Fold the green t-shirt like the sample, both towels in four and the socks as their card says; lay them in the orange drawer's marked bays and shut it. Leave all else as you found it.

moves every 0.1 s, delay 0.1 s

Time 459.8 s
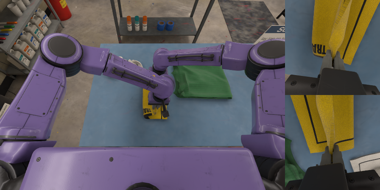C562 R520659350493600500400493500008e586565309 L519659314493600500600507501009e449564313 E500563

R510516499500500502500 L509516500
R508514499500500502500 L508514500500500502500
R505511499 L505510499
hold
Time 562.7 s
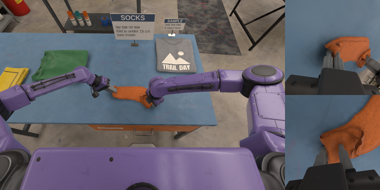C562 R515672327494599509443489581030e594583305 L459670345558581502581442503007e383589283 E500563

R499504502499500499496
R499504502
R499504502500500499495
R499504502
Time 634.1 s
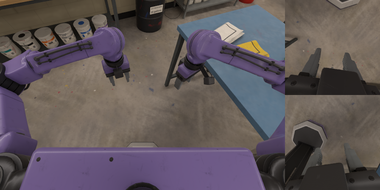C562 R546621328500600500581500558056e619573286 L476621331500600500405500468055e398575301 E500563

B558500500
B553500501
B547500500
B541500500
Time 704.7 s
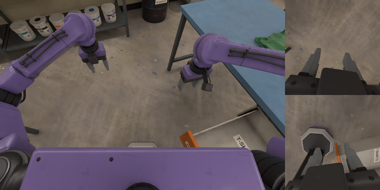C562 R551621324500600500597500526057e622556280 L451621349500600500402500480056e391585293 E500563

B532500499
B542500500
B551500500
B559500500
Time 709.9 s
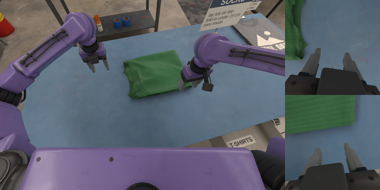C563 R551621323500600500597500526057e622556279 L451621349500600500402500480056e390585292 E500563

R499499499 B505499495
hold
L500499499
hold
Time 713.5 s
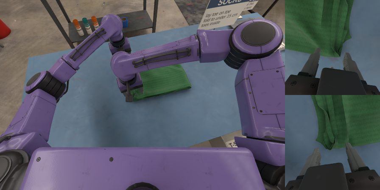C562 R491636322511599503596489527063e565553312 L477636373511599503404512473054e418593307 E500563

R498519500e499515503 L499519496
R499516500 L500515497
R500512500 L501512499
R501509500 L501509500
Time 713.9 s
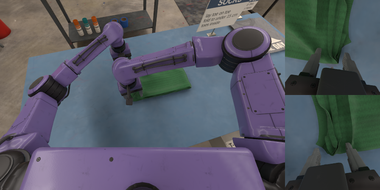C562 R491642322510599503596489527063e564558313 L477642372510599503404511473054e418597306 E500563

R501508500 L501508500
R501508500 L501508500
R500508500 L501508500
hold
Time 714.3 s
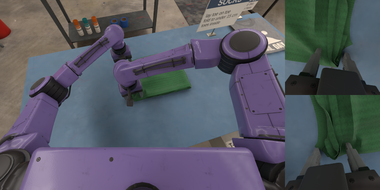C562 R491645322510599503596489527062e564560313 L477645372511599503404511473054e419598305 E500563

R501503500500500500494 L500503500500500500494
R502501500 L501501500
R503501501500500501490 L502502501500500500494
R504501501 L503502501
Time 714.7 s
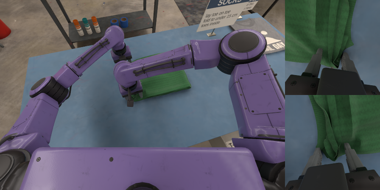C562 R491646322510599503596489527051e563560313 L478646372511599503404511473042e419598306 E500563

R504501501499500501490 L503502501500500500494
R505502501 L504501501
R504502501499500500493 L503502501499500501494
R505502502 L504502501
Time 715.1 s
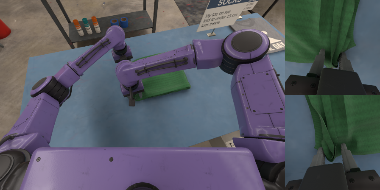C562 R493646323510599503596490527035e565560313 L479646372511599504404512473031e419598306 E500563

R505502502500500500493 L503502501499500500494
R505502502 L503502501500500500500
R505502501500500500492 L503503501500500500494e504504500
R505502501 L504503501
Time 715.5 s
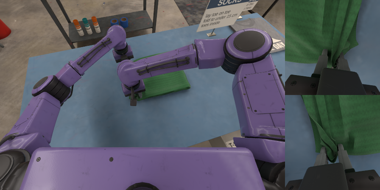C562 R494646323510599503596490527021e566560313 L480646373511599503404511473019e421598307 E500563

R505503501499500500492 L504503501500500500494
R505503502 L504503502
R505503502 L503503502
hold
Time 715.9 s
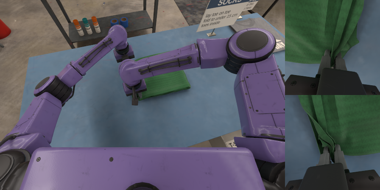C562 R496645324510599503596490527014e568559313 L481645373511599504404512473014e422598307 E500563

L502503501
hold
R502503501500501500493 L501503501499500501493
R502503501500501500493 L500503501499500501493
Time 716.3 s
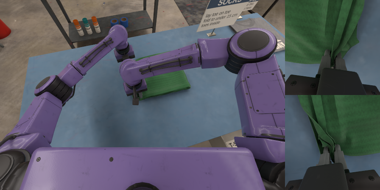C562 R496645324510599503596490527011e568559313 L482645373511599504404511473014e423598307 E500563

L501503501499500500494
hold
L500503500500500500500
hold
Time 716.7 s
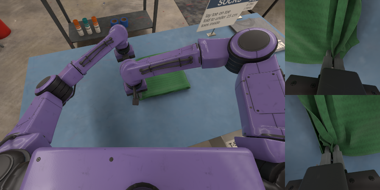C562 R496645324509600503596490526009e568559313 L482645373511599503404511473007e423598307 E500563

hold
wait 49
L500501501
L500499501499500500507
L500498501
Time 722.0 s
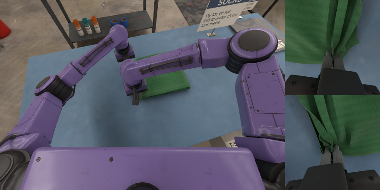C562 R496645324509599503596490526009e568559313 L482645373511599503404511473007e423598307 E500563

L500497500500500500510
L498496500501500499500
L496497499501500497512
L495497499501500495500
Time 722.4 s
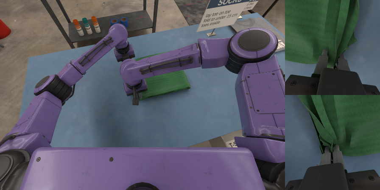C562 R496645324509600503596490526009e568559313 L481644373511599503404511473024e422597307 E500563

L494498499501500495511
L494498499501500495500
L494499498501500495511
L495499498501500495500e489507492
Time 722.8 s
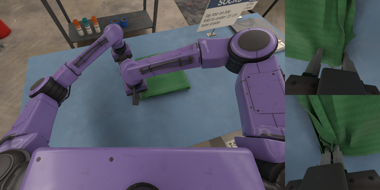C562 R496645324509600503596490526009e568559313 L479643372516599505405517474047e418598305 E500563

L495499499502500495500
L497501499
L498504500
L500506500
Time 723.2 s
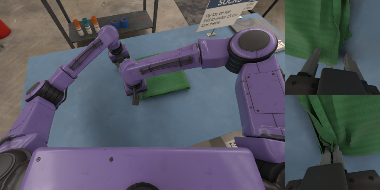C562 R496645324509600503596490526009e568559313 L478643372522597507406523474058e414600303 E500563

L500507501
hold
hold
hold
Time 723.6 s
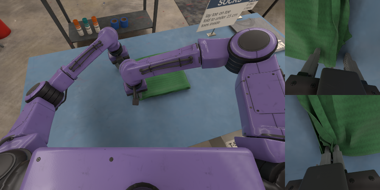C562 R496645324509600503596490526009e568559313 L477645372522597507406523474058e414601302 E500563

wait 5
L502501501
L504502502
L505502502
L506503502500500500497
L506504503
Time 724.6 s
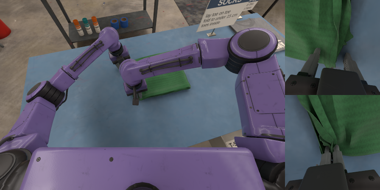C562 R496645324510599503596490526009e568559313 L478645372522597507406523474058e415601303 E500563

L506504503500500499496
L506504503
L505504502500500499495
L506504502
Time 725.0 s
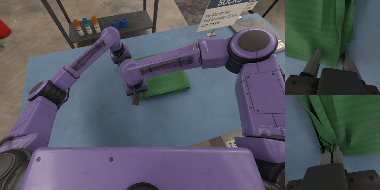C562 R496645324510599504596490526008e569559313 L480645373522597506406523474052e416601304 E500563

L505504502500500500495
hold
L504504502500500500496
L505504503
